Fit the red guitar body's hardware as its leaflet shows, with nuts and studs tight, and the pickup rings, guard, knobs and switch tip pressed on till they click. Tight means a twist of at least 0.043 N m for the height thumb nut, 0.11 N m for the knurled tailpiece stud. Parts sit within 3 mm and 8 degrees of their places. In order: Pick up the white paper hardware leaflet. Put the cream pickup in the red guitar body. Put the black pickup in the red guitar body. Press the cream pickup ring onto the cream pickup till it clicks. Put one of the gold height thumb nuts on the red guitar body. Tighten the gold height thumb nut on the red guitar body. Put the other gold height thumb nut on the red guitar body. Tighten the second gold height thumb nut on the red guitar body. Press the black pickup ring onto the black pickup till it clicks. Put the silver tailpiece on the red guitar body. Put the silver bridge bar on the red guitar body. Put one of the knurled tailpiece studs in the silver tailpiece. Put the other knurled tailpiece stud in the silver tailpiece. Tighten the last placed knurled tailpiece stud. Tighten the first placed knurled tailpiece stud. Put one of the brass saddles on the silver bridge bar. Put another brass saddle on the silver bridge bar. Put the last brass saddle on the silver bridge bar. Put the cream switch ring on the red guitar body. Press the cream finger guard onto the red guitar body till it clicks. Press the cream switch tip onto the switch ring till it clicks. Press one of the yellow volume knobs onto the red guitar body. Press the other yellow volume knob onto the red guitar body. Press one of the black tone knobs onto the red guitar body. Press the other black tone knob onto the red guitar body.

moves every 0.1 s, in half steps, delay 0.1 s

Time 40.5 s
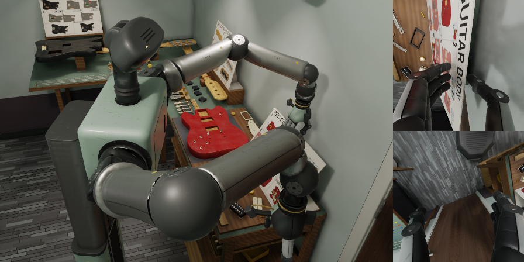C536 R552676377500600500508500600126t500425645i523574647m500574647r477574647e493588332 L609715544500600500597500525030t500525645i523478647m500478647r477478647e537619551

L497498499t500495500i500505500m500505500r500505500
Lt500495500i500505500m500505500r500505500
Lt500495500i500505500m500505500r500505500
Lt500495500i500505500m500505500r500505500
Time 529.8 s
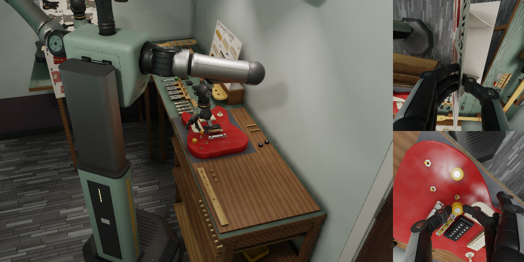C536 R513757611499600501417498556018t500479645i523579645m500515646r477578645e559651561 L351681702497600506459493591000t500509644i523494646m500494646r477494646e299602649

R496502493
R493504490
R492504488
R493504490
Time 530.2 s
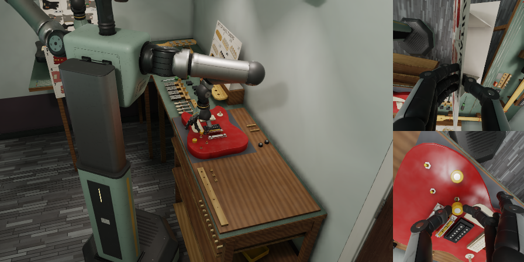C536 R512758610499600501417498556018t500479645i523579645m500515646r477578645e559651561 L351681702497600506459493591000t500509644i523494646m500494646r477494646e299602649

R493504490
R493504490
R497504492
R501506497
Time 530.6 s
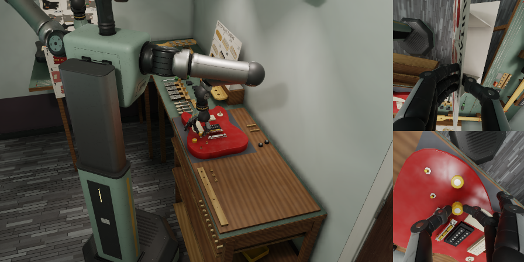C536 R511759608499600501417498556018t500479645i523579645m500515646r477578645e558652561 L351681702497600506459493591000t500509644i523494646m500494646r477494646e299602649

R500506500
R500506500
R500506500
R501506497
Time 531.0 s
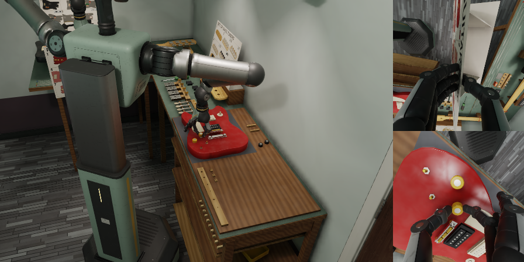C536 R511761608499600501417498556018t500479645i523579645m500515646r477578645e558653561 L351681702497600506459493591000t500509644i523494646m500494646r477494646e299602649

R499506498
R499506498
R499504498
hold
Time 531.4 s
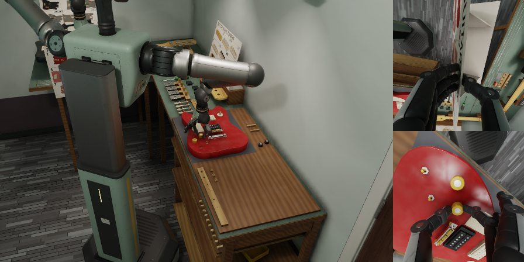C536 R511762608499600501417498556018t500479645i523579645m500515646r477578645e558653561 L351681702497600506459493591000t500509644i523494646m500494646r477494646e299602649

hold
hold
Rt500507498i500499500m500491497
Rt500501500i500499500m500499500
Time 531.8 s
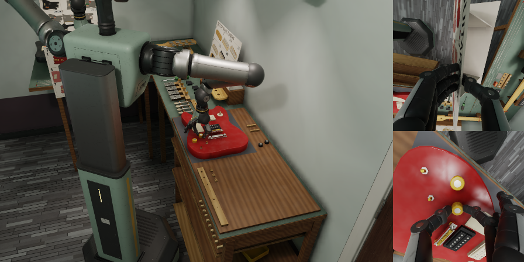C536 R511762608499600501417498556018t500479645i523579645m500515646r477578645e558653561 L351681702497600506459493591000t500509644i523494646m500494646r477494646e299602649

Rt500499500i500501500m500501500
Ri500501500
Rt500499500m500501500
hold
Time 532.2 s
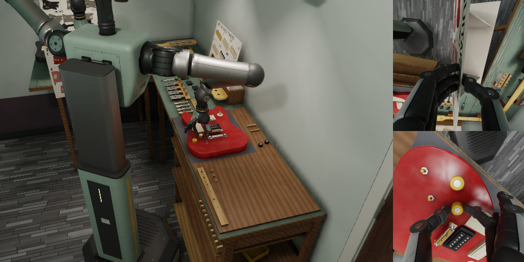C536 R511762608499600501417498556022t500477645i523580645m500516646r477578645e558653561 L351681702497600506459493591000t500509644i523494646m500494646r477494646e299602649

Rt500496500m500504500
hold
Rt500497499
Rt500500499i500511494m500504500r500512494
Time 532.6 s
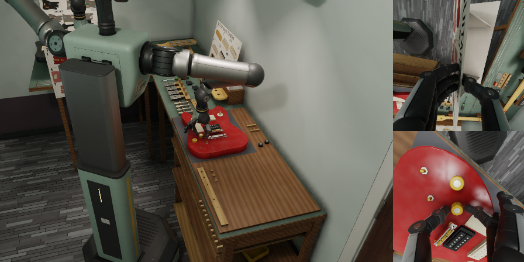C536 R511762608499600501417498556029t500474645i523580645m500520646r477578645e558653561 L351681702497600506459493591000t500509644i523494646m500494646r477494646e299602649

R501494497t500501500i500514492r500514492
R501482497i500513492r500514492
R500474500i500509493r500513491
R495474503i500507494r500510493
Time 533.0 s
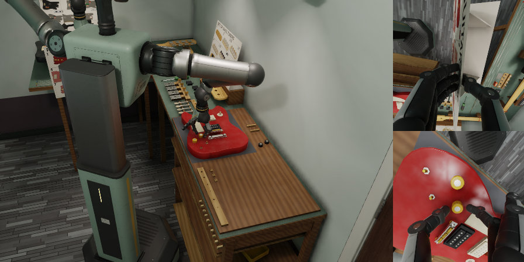C536 R511760608499600502417498556031t500474645i523593637m500523646r477592637e558653561 L351681702497600506459493591000t500509644i523494646m500494646r477494646e299602649

R487482509502500503500i500508493r500508494
R477492515505500508500
R477500515507500510500r500502498
R486508507
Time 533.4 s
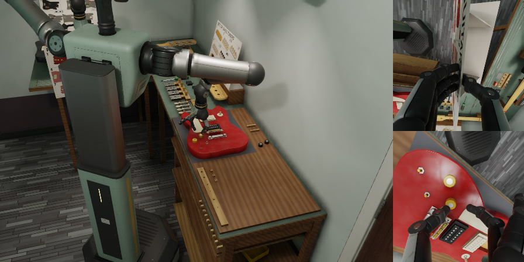C536 R508757611495600504418493556031t500474645i523601630m500523646r477602630e558652561 L351681702497600506459493591000t500509644i523494646m500494646r477494646e299602649

R497512499r500501499
R499512498r500503497
R499514498
R499518498
